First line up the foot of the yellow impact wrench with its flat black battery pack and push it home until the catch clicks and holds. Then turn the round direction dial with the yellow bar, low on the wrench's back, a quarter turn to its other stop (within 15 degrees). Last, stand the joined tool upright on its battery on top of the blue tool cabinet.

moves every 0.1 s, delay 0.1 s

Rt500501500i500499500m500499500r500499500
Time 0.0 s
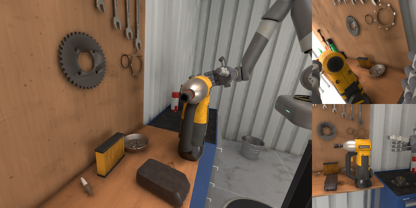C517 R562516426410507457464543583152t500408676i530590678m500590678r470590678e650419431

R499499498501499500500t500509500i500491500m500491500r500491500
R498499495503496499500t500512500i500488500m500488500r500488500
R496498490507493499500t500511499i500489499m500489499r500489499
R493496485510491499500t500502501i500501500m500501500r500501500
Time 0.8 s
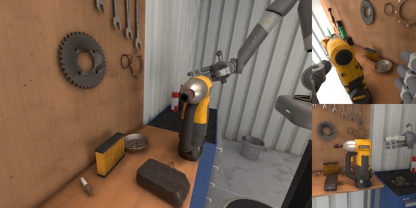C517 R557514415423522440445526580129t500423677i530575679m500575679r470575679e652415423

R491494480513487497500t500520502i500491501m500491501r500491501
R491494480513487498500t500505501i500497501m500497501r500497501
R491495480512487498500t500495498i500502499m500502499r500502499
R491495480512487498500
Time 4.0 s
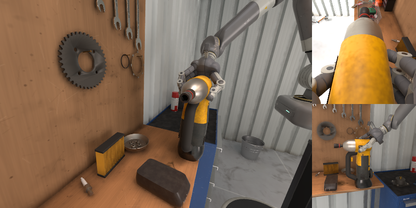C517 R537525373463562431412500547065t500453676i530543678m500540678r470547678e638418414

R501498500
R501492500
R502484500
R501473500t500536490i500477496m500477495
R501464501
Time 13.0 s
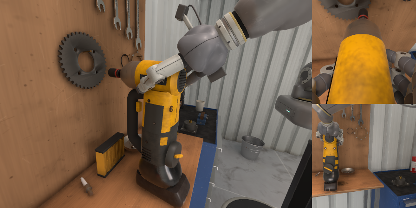C517 R500513342432559543554501584064t500452675i530542679m500539678r470546678e646465318

hold
hold
R503510501
R502502500
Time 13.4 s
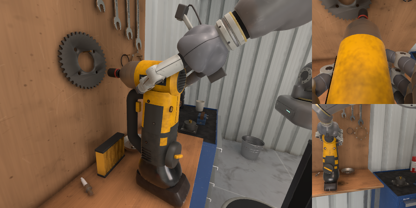C517 R500513342432560543554500584064t500452675i530541679m500539678r470546678e646465318

R502492500
R502482500
R502474499499497500500
R501469499499494501500
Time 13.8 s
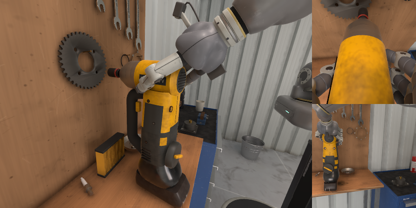C517 R500511341433561542553499585063t500452675i530542679m500538678r470545678e646463319

R502473499499490502500
R503480498499487501500
R503485496499485500500
R502487496499483500500
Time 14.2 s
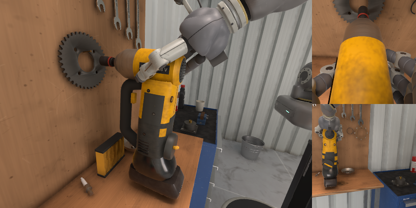C517 R499506340426560530537499593063t500452675i530542679m500538679r470545678e649452325

R502489497498483500500
R501489498498483500500
R502490496499483500500
R503491495499483500500
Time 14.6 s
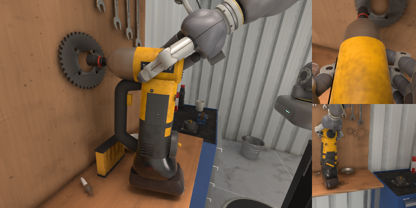C517 R497506338421561510512499599063t500452675i530542679m500538679r470545678e648437338

R504492495498483500500
R504492496498485500500
R503491497498487500500
R503490497498489500500
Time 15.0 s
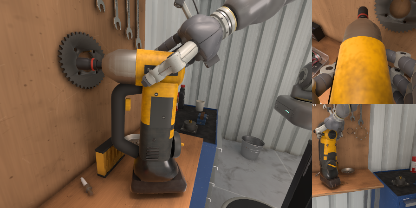C517 R497508336421561492489498599063t500452675i530542679m500538679r470545678e643427356

R504489497498492500500
R505489498498495500500
R505489499
R505489500499499500500
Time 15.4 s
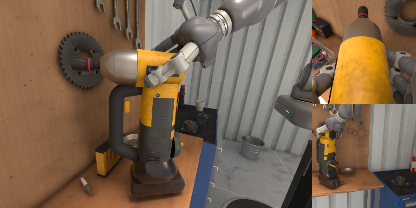C517 R497508334422561485481499598063t500452675i530542679m500538679r470545678e640424364

hold
hold
hold
hold
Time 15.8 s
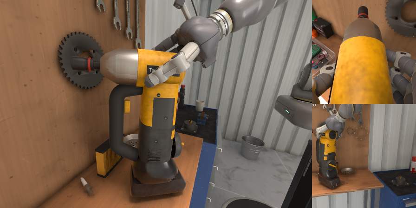C517 R497507335422560485481499598063t500452675i530542679m500538679r470545678e640424364

R504495501500500499500
R504500501500500498500
R504503501501500498500
R504502501501500498500
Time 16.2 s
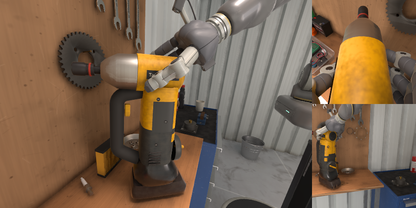C517 R497511335423562486481498598063t500452675i530542679m500538679r470545678e639425363

R505499501
R505499501501500498500
R505499501
hold
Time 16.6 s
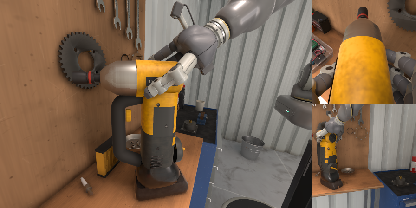C517 R497513334424563487481497598063t500452675i530542679m500538679r470545678e638426361

hold
R502503501t500519497i500489498m500489498r500489499
R503502501t500501500i500500501m500500501r500500501
R503501501t500499500i500501500m500502500r500501500
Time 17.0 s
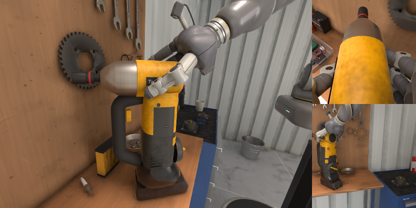C517 R497513334424563487481497598065t500451675i530543679m500539679r470546679e637426361

R504500501t500498500i500502500m500503500r500502500
R508500502t500497499i500503499m500503499r500503499
R514499504499500500500t500493500i500510499m500511499r500508499
R523497506499500501500t500485500i500516499m500523498r500514499
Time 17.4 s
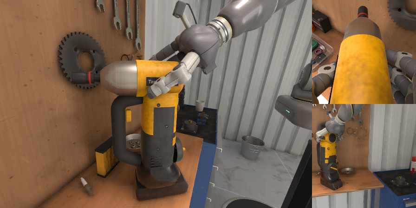C517 R500512335424563487481497598074t500446675i530547679m500544679r470550678e640425362

R531496507499499501500t500484500m500518499r500511500
R538495508499499502500t500493500m500510499r500506500
R541497510499499503500t500501500i500502500m500501500
R542506509498499503500
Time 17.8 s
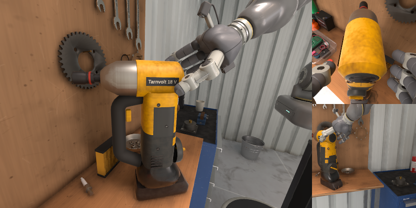C517 R516510338421560485479498598103t500435675i530560678m500561678r470560678e653418368

R539517508496499504500
R527532504494500506500e502499502
R512543501492502508500e485510480
R503544497491503510500
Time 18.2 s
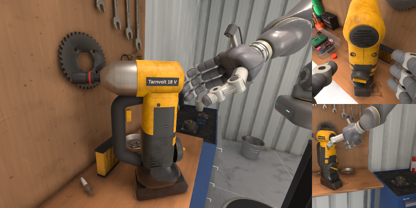C517 R528522340416551480480505598100t500437675i530560678m500560678r470560678e654418369

R501539498491503512500
R502532500491502513500
R501528500490501514500
R500526498490501515500
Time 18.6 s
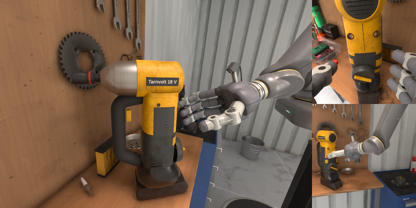C517 R528537340408531477481515597099t500437676i530560678m500560678r470560678e641430352

R500525499491501515500e470547458
R500523499492501514500
R500521499492501513500
R500517500494501511500
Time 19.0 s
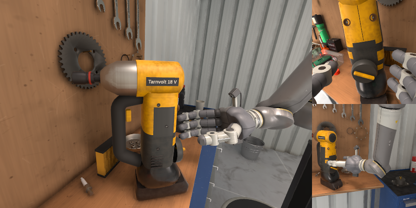C517 R528547339403508477479524595099t500437676i530560678m500560678r470560678e628450337

R500512499496501508500
R500506499497501505500
hold
hold
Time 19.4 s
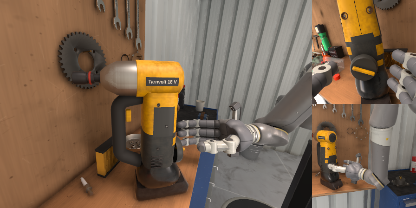C517 R528551339403500477478526594099t500437676i530560678m500560678r470560678e625459333

hold
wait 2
R499500500
R498501500
hold
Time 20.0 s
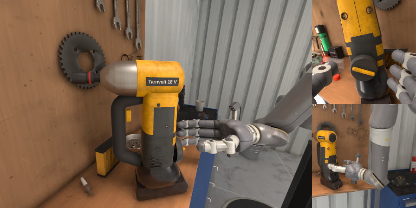C517 R528551339403500477478526594099t500437676i530560678m500560678r470560678e624459333

hold
hold
R496500499t500509500i500493500m500492500r500492500
R492500498t500513500i500488500m500487500r500488500
R491500498i500489500m500487500r500488500
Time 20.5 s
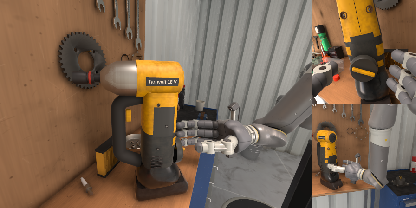C517 R526551338403500478478526594087t500444676i530554678m500554678r470554678e624460333

R492500498i500488500m500488500r500488500
R492499497t500508500i500488500m500488500r500488500
R491499498t500511500i500488500m500488500r500488500
R491500498t500512500i500488500m500489500r500489500e499502499
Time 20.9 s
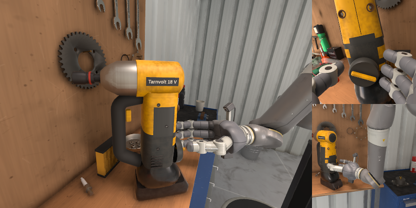C517 R522551337403500478478526594062t500453676i530540678m500539678r470540678e622460334

R492500498t500512500i500495500m500495500r500501500e500502498
R495499497500500500500t500505500i500495500m500496500r500501500
Rt500501500i500499500m500499500r500496500
Rt500505499i500496499m500495499r500491499
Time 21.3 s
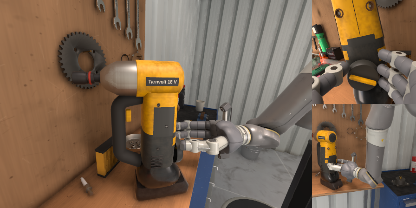C517 R520551337402500478479526594052t500460676i530533678m500536678r470541678e622461333

Rt500511497i500495498m500492498r500488498
Rt500512497i500494498
Rt500513497i500495499m500491498r500488498
Rm500491499
hold
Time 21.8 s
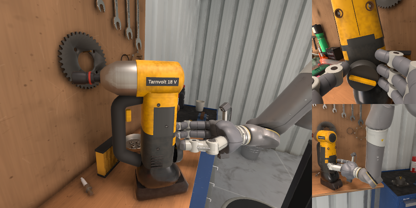C517 R520551337402500478479526594050t500461675i530527676m500534678r470540678e622461333

R500500499501500500500
R500500498505500501500
R500499497509499502500
R500499496513499504500
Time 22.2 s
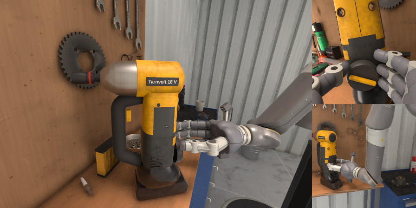C517 R520551337402501478479519596050t500461675i530526676m500534678r470540678e623461333

R500500495517500505500
R501500495518500505500
R500500495518499504500
R500501495518499504500e511507489
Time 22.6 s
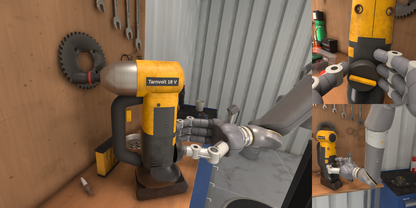C517 R520551335402500478478491597050t500461675i530526676m500534678r470540678e627462329

R501501495518500505500
R500501495519500505500
R500501496518500504500
R500502496518499504500
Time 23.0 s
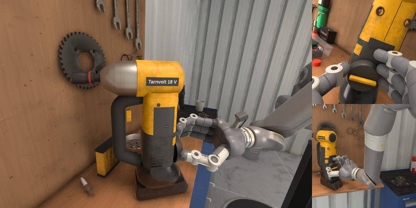C517 R521551334402500478480464591050t500461675i530526676m500534678r470540678e631466324

R500502496518499505500
R500502496518500505500
R500502496518500504500
R500503497519500504500e511510490
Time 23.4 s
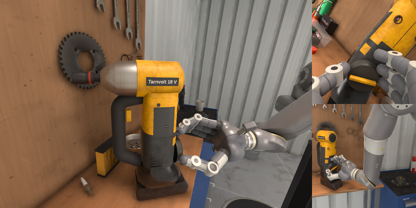C517 R521552332402500478483439577050t500461675i530526676m500534678r470540678e635469321

R500503497519500504500
R500503497518499504500
R500503498518499504500
R500503498518500504500
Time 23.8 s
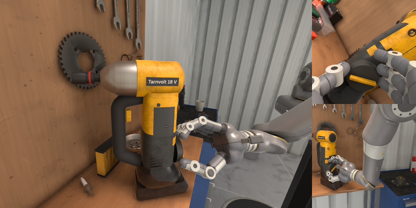C517 R521553331402500478487419557050t500461675i530526676m500534678r470540678e639473317

R500504498518500505500
R500504498518500504500
R500503499518500504500
R500503499515499503500
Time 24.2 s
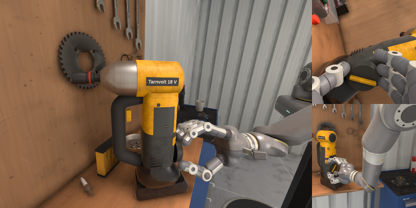C517 R521554331402500478493406532050t500461675i530526676m500534678r470540678e643478313

R499503499511500502500e501504498
R499502500506500501500
hold
hold
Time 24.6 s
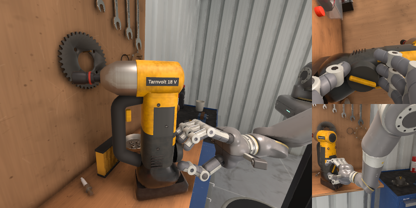C517 R521555330403500478495403522048t500463675i530526676m500534678r470540678e644479313

R500501502t500508499m500494499r500490499
R501501502t500503500m500498500r500497500e498497502
R508501504t500499500i500501500m500501500r500501500e496490505
R515499506499501499500t500498500i500502500m500502500r500502500e495482508
R515494507495502495500t500496499i500504500m500503499r500502499e499473511
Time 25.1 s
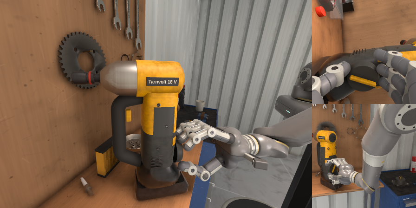C517 R524555331402500478495403522049t500462675i530526676m500535679r470542679e642475315

R510488506490502491500t500492500i500513501m500509500r500507500e502463515
R506485505488503489500t500484501i500523502m500517500r500514500e502458520
R503484505487504489500t500477501i500529501m500523500r500521500
R501483505487504488500t500473500i500530500m500526499r500525499
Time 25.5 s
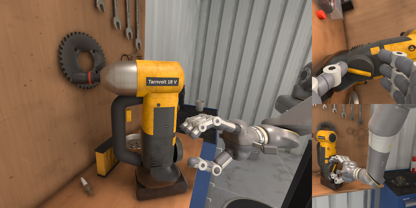C517 R528550333402510481484408537072t500452676i530543678m500547679r470552679e643458323

R501483504487504488500t500477500i500527500m500525500r500523500
R500483504487504488500t500482500i500519500
R500484504487504488500m500509500r500505500
R499483504486504488500r500500499
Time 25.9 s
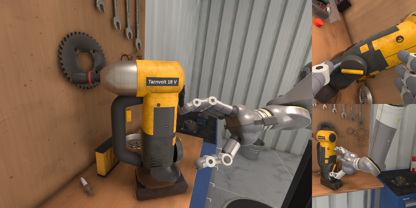C517 R528543335404523484472422556125t500426676i530574679m500574679r470577679e644440337

R499482504486504488500t500497499
R499482505487504488500
R499482505487504489500
R499481504487505489500t500499500
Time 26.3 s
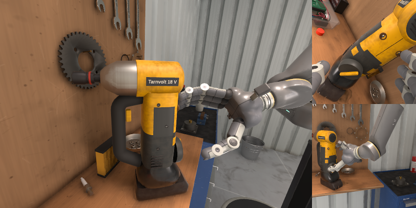C517 R528536337408536484464442573130t500422676i530576678m500576679r470576678e647427353

R499480504486505489500
R499478503486505490500
R499477504486506490500
R499476503486507491500
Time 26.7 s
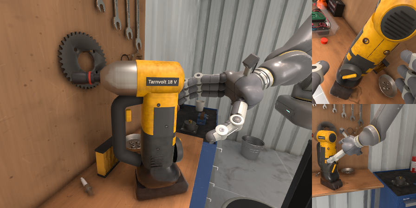C517 R528527338413547482463465586131t500422676i530576678m500576679r470576678e651419368

R499474503486508492500
R497471503487508492500
R494468501487508492500
R486467499489508493500
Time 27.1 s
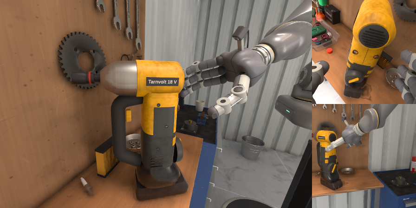C517 R527515340417553482471489595131t500422676i530576678m500576679r470576678e657414377

R479468496492506495500
R478474494496503497500
R481482496
R489491498501500500500
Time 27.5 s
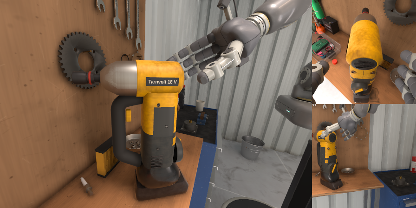C517 R518502338420557482478501598131t500422676i530576678m500576679r470576678e658416371

hold
hold
hold
hold
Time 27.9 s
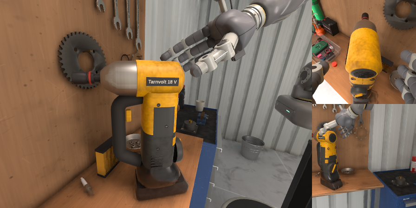C517 R517501338420557482478500598131t500422676i530576678m500576679r470576678e658416370

hold
hold
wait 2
R493505499t500509500i500493499m500493499r500491500
R486511497500499500500t500512500i500489499m500489499r500487500
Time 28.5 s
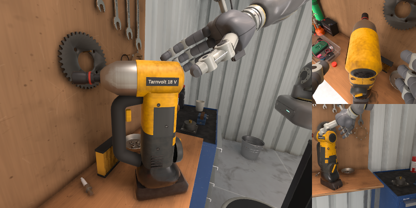C517 R516502337420557482478500598128t500423676i530574678m500574678r470574678e656417370

R480515496t500511500i500489500m500489500r500487500
R478515495t500507500i500487500m500488500r500487500
R478515494t500505500i500487500m500487500r500487500
R478516494t500505500i500488500m500488500r500487500
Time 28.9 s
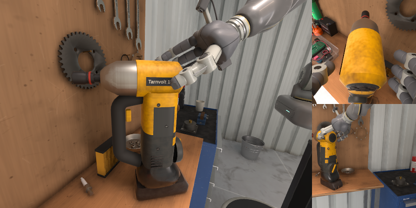C517 R506509335420557482477499597102t500433676i530558678m500559678r470557678e644420370

R481514496t500507500i500488500m500488500r500487500
R487509497t500509500i500488500m500488500r500488500
R494503498t500510500i500488500m500488500r500500501
Rt500511500i500488500m500488500r500502500
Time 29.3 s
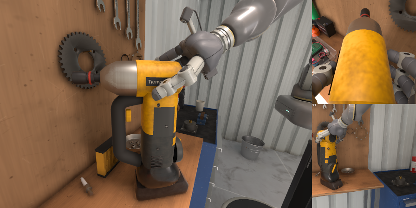C517 R500513335420557482478499597080t500442676i530545678m500545678r470548678e637423369

Rt500510500i500501500m500501500
Rt500511500m500502500
Rt500511499i500493499m500493499r500493499
Rt500522496i500481497m500481497r500485498
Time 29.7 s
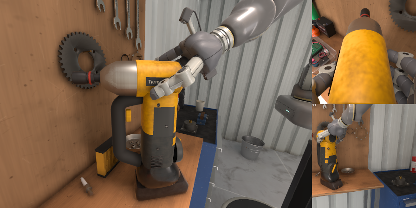C517 R500513334420557482478500597073t500450676i530546678m500546678r470550678e637423369

Rt500534492i500473495m500473495r500477497
Ri500475495m500475495r500480497
Rt500537491i500474495m500475495r500479497
Ri500475495
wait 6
Re499500505
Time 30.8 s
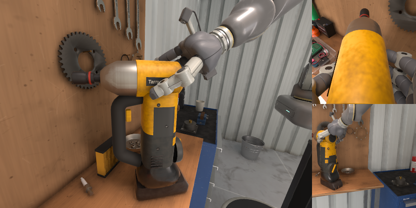C517 R499513335420557482478500598070t500450676i530543678m500543678r470547678e637423369

hold
hold
Re498499505
hold
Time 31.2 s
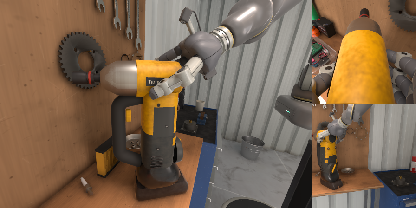C517 R499513335420557482478500598070t500450676i530543678m500543678r470547678e636423371

Re497499507
Re496498509
Re496499509
Re496499510
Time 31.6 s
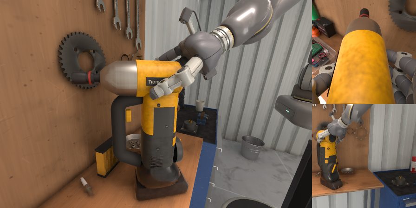C517 R499513335420557482478500598070t500450676i530543678m500542678r470547678e635423375

Re496499511
Re495499511
Re495499512
Re495500512
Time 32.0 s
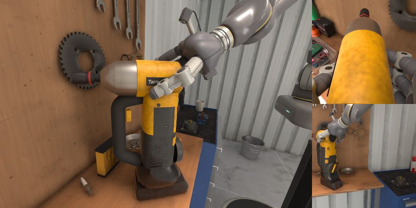C517 R499513335420557482478500598070t500450676i530543678m500542678r470547678e633422380

Re495500512
Re494500513
Re494500513
Re494501513
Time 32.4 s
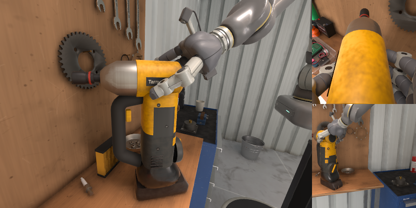C517 R499513335420557482478500598070t500450676i530543678m500542678r470547678e630422385

Re494501513
Re494501513
Re494502513
R501495498
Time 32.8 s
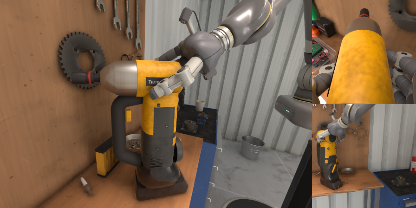C517 R499513335420557482478500598070t500450676i530543678m500542678r470547678e627423391

R501487498
R501477497
R502468499t500537490i500478495m500479495
R504457501
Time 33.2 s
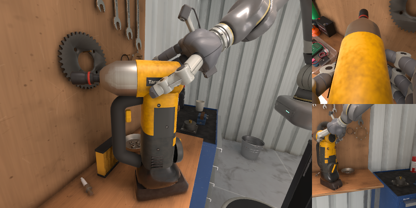C517 R499511334421559482477499597066t500450676i530542678m500539678r470545678e629422392

R510448507499501502500
R514454514499504501500
R519466519500508500500
R525479526500511500500
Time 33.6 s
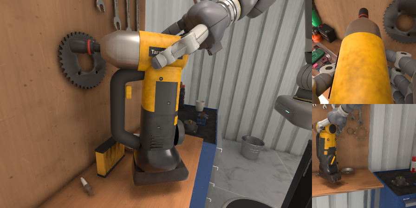C517 R502496337419557485482500598066t500450676i530542678m500539678r470545678e638418395

R529485534499514500500
R533488541499517500500
R534489543500518501500
R533490543501518501500
